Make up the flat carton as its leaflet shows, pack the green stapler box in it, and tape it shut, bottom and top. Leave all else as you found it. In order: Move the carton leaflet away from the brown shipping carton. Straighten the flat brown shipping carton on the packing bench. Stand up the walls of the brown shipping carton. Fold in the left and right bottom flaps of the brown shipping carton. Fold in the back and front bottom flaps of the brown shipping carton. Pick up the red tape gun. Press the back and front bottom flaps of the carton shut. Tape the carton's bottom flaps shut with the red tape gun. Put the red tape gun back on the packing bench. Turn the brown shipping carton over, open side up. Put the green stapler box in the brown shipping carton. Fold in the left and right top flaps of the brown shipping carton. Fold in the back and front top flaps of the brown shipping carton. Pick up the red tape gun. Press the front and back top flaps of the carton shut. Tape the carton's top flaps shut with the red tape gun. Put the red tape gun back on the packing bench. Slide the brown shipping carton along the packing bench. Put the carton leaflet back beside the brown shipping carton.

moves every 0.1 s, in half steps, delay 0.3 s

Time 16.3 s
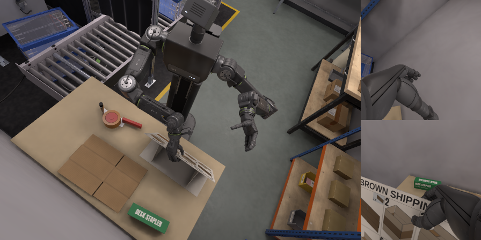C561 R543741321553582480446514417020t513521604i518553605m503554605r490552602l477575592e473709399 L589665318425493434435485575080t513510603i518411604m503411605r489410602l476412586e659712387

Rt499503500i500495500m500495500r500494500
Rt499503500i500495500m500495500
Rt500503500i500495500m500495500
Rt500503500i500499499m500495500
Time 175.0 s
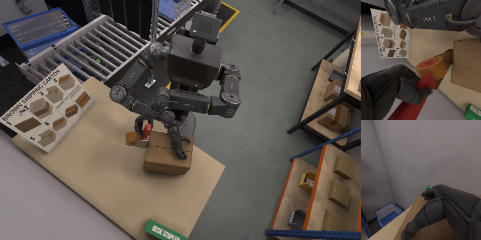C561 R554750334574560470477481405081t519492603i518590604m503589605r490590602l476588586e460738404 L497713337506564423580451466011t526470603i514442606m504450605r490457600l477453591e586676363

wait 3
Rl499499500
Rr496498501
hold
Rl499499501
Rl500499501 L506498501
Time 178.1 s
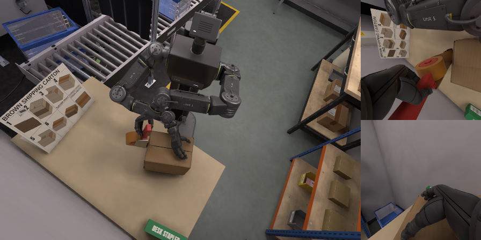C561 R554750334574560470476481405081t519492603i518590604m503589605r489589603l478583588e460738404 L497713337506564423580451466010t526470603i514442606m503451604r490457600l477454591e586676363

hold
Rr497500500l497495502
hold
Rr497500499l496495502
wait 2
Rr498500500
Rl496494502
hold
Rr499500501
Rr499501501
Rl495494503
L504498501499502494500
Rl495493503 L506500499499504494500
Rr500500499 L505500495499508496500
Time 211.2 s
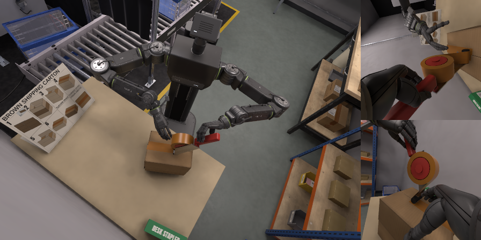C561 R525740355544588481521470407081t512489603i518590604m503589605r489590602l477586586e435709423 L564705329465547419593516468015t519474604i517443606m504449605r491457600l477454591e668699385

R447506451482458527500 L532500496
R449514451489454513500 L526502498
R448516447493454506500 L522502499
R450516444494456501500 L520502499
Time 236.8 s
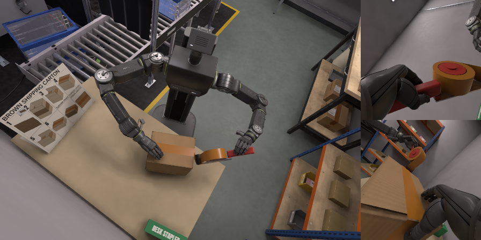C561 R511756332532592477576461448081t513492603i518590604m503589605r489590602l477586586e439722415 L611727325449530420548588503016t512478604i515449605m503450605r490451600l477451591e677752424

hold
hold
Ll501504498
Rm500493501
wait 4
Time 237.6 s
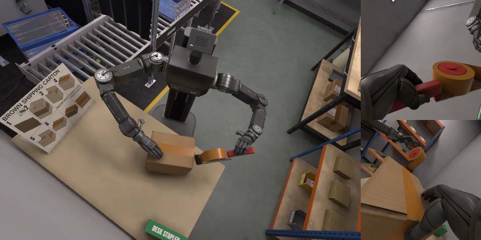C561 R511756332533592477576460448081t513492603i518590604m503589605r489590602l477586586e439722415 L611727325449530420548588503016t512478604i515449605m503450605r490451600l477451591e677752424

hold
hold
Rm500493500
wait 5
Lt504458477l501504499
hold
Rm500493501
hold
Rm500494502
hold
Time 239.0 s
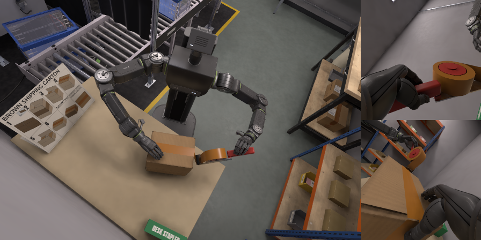C561 R511756332532592477576460448081t513492603i518590604m503589605r489590602l477586586e439722415 L611727325449530420548588503016t512478604i515449605m503450605r490451600l476451591e677752424

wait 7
Rt502501500
hold
Rm500494501
hold
hold
hold
Rt501501500
hold
hold
hold
hold
hold
hold
Rm500495500
hold
Rt500501500
hold
hold
hold
Rm500494501 Lt506458478r501509496l502505498
hold
Rt501501501m500494502
hold
hold
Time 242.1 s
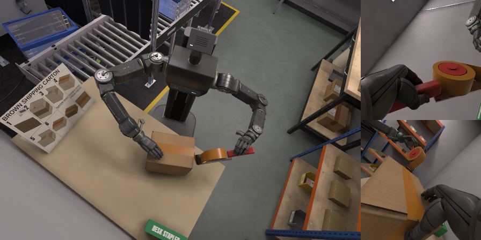C561 R511756332532592478576461448081t513492602i518590604m503590605r489590602l477586586e439722415 L611727325449530420548588503016t512478604i515449605m503450605r490451600l476451591e677752424

hold
Rm500495501
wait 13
Rm500495500
hold
Rt500502500
Rm500496501
hold
hold
hold
Rt501501500
hold
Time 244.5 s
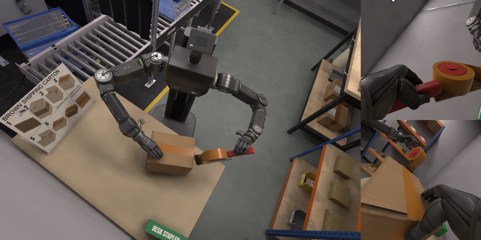C561 R511756332533592477576460448081t513493603i518590604m503590606r489590602l477586586e439722415 L611727325449530420548588503016t512478604i515449605m503450605r490451600l476452591e677752424

hold
Rm500495501
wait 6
Rm499495502
hold
hold
hold
Rm500495501
hold
hold
hold
hold
hold
Rm500495500
Lt504458478m500509495r501509495l501504499
hold
hold
Rt501501500 Lm501507497l501505499
hold
hold
hold
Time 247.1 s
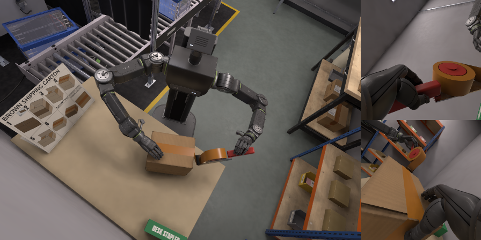C561 R511756332532592478576461448081t513493603i518590604m503590605r489590602l477586586e439722415 L611727325449530420548588503016t511479604i515450605m502450605r490451599l476452591e677752424

hold
hold
Rm500494501
hold
hold
hold
hold
Rt502501500m500494501
Rm500494502
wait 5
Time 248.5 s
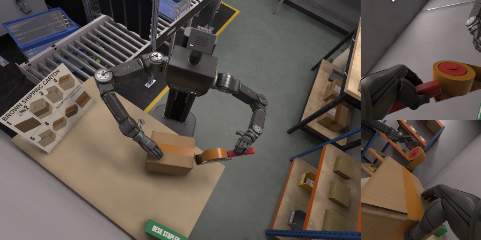C561 R511756332533592477576460448081t513493602i518590604m503590606r489590602l477586586e439722415 L611727325449530420548588503016t511479604i515450605m502450605r490451599l476452591e677752424

hold
Rt501501501 Lt505457478r501508496l503505498
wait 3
Rm501495500
hold
hold
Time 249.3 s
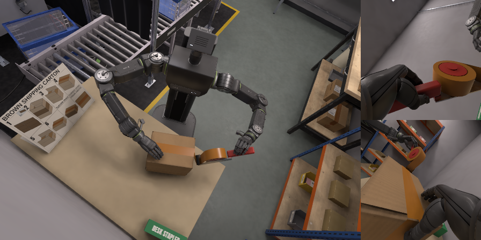C561 R511756332533592477576460448081t513492603i518590604m503589606r489590602l477586586e439722415 L611727325449530420548588503016t511479605i515450604m503450605r490451599l476452591e677752424

Rt500501500m500495501
hold
Lt506457477i501519491r500507497l501505498
hold
Li500518492
Lt506456477i497513495r501508496l501506498
Li496511496
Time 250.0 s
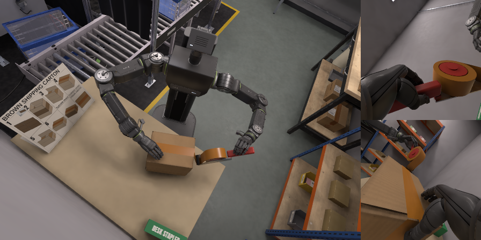C561 R511756332532592478576461448081t513492603i518590604m504590605r489590602l477586586e439722415 L611727325449530420548588503016t511479605i520451605m503450605r490451600l477451591e677752424

hold
Li498515493
Lt506457477i498517492
Lm501508496
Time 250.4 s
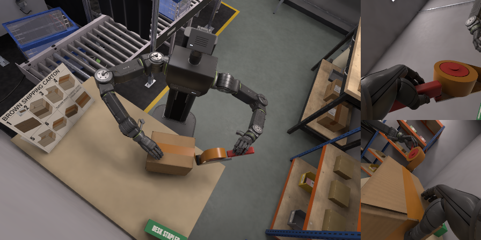C561 R511756332532592478576461448081t513492603i518590604m504590605r489590602l477586586e439722415 L611727325449530420548588503016t512479605i519450605m503450605r490451600l477451591e677752424

Li497515493l501506498
Li498516493
Li498517492r500507497
hold
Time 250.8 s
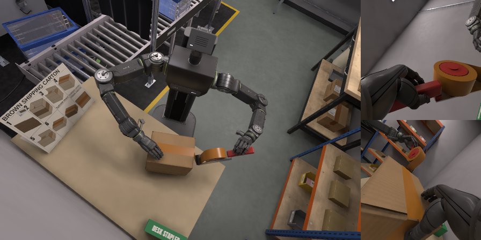C561 R511756332532592478576461448081t513492603i518590604m504590605r489590602l477586586e439722415 L611727325449530420548588503016t512479605i519450605m503450605r490451599l477451591e677752424

hold
Li501519491r501508497
hold
Li502520490
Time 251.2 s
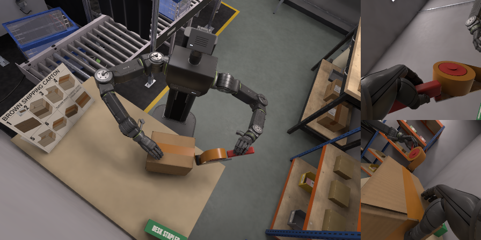C561 R511756332532592478576461448081t513492603i518590604m504590605r489590602l477586586e439722415 L611727325449530420548588503016t512479605i515450605m503450605r490451599l476452591e677752424

hold
hold
Li498515493
Li497513494
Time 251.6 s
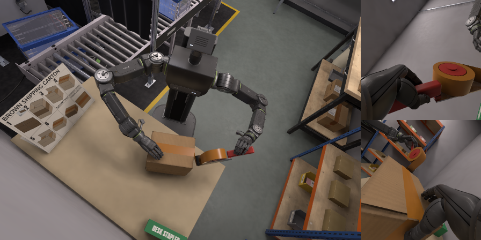C561 R511756332532592478576461448081t513492603i518590604m504590605r489590602l477586586e439722415 L611727325449530420548588503016t513479605i518451605m503451605r491451600l477452591e677752424

hold
Rm500495502 Li500518492
hold
hold
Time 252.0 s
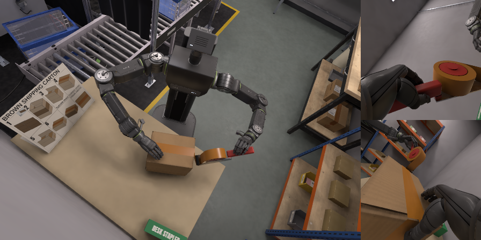C561 R511756332532592478576461448081t513492603i518590604m504590605r489590602l477586586e439722415 L611727325449530420548588503016t513479605i517450605m503451605r491451600l477452591e677752424

hold
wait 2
Rm500495500
hold
hold
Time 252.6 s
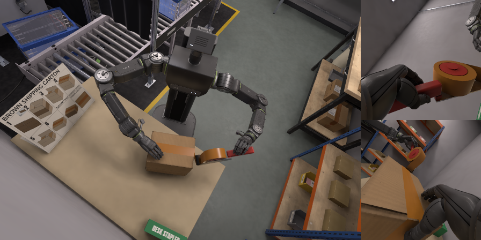C561 R511756332532592477576461448081t513492603i518590604m503590605r489590602l477586586e439722416 L611727325449530420548588503016t513479605i517450605m503451605r491451600l477452591e677752424

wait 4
Rm499495501
hold
hold
hold
Rm500495501
hold
R499502502 Lt504456476i500517493r500508496l500505499
hold
hold
Li498514494m500507497
Rt501501500
hold
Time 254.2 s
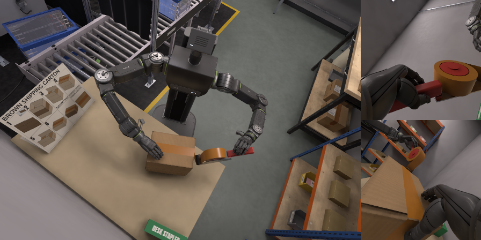C561 R511756332532592478576461448081t513492603i518590604m503590605r489590602l477586586e439722415 L611727325449530420548588503016t513479605i520451605m503451605r490451600l477452592e677752424

hold
Li498515493m501506497
hold
hold
Li499517493m501507497
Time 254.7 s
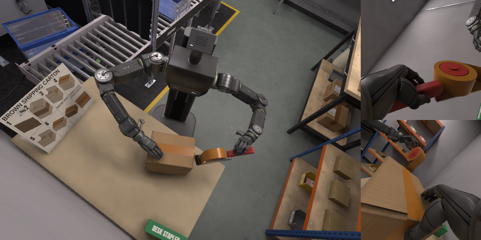C561 R511756332532592477576461448081t513493603i518590604m503590605r489590602l477586586e439722416 L611727325449530420548588503016t513479605i519450605m502451605r490451600l477452592e677752424

hold
hold
Rm500494502
hold
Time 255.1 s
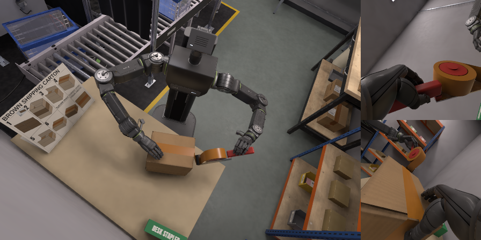C561 R511756332532592477576460448081t513493603i518590604m503590605r489590602l477586586e439722416 L611727325449530420548588503016t513479605i517450605m502450605r490451600l477452592e677752424

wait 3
Rm500494501
hold
Rm500494500
hold
hold
Rt502501500
hold
hold
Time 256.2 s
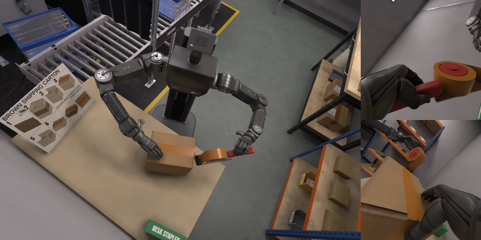C561 R511756332532592477576461448081t514493602i518590604m503590605r489590602l477586586e439722416 L611727325449530420548588503016t513479605i516450605m502450605r490451600l477452592e677752424

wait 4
Lt503457477i500518492l500505498
hold
hold
Rm500494501 Li502519491
Rm500494502
Li501518492
Lt505455476i495511495m501506497
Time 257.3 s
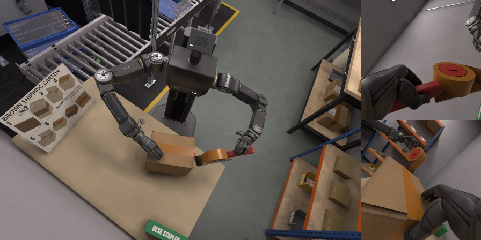C561 R511756332532592477576461448081t514493602i518590604m503590605r489590602l477586586e439722416 L611727325449530420548588503016t512479605i514450605m502450605r490451600l476452591e677752424

Rm500493501 Li494505498m501504498r501507496
hold
Lt507455476i497513495m500506498l501506498
Lt506457477i498518492m500508496
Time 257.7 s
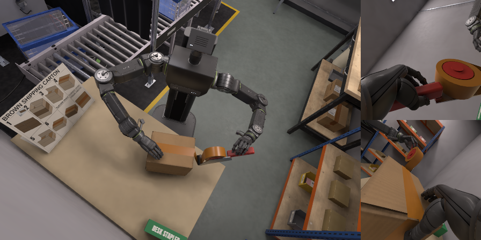C561 R511756332533592477576460448081t514493602i518590604m503590606r489590602l477586586e439722416 L611727325449530420548588503016t510481605i521453604m503451605r490451600l476451592e677752424

Lt505458477i498519491m501509496l502506498
Ll502507498
Rt501501500 Li497517493m501508497
Lt506457477r500507497
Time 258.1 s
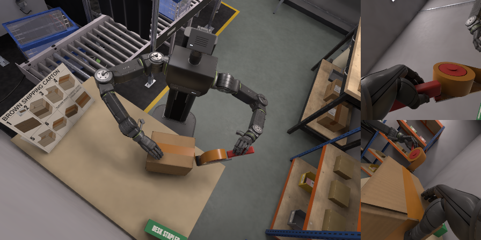C561 R511756332533592477576460448081t514493602i518590604m503590605r489590602l477586586e439722416 L611727325449530420548588503016t512478605i520449605m502450605r491450600l476451591e677752424

Li498518492m500508496l502506498
hold
hold
hold
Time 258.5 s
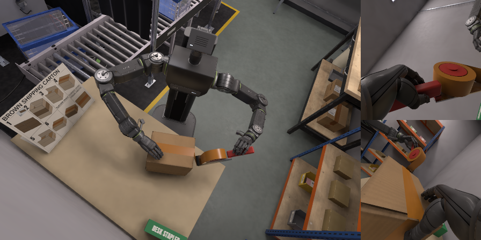C561 R511756332533592477576460448081t514493602i518590604m503590605r489590602l477586586e439722416 L611727325449530420548588503016t512478605i520449605m503450605r490450599l476451591e677752424

hold
hold
L499496504497504503500
L498496507495508503500
L498496511493514504500
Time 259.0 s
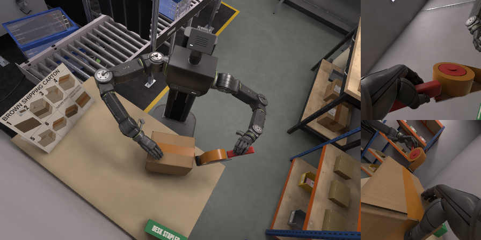C561 R511756332533592477576460448081t514493602i518590604m503590605r489590602l477586586e439722416 L611727325449531420548588503016t512478605i517449605m503450605r490451599l476452591e677752424

L497494515490518502500m501508497r501507497l503506498
L498492517488522503500
L498492519486524503500
Re511410493 L500494516488522503500e484550483
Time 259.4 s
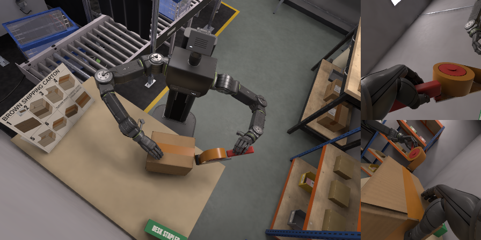C561 R511756332533592477576460448081t514493602i518590604m503590605r489590602l477586586e439724416 L611727326444528422548588497016t512478605i517449605m503450605r490451599l477452591e677755423

Re511400493 L499494513490516502500e474552475
Rm501493501e509408496
Re501452498 Le478530485
Rt499499501e496478493 Le479520491
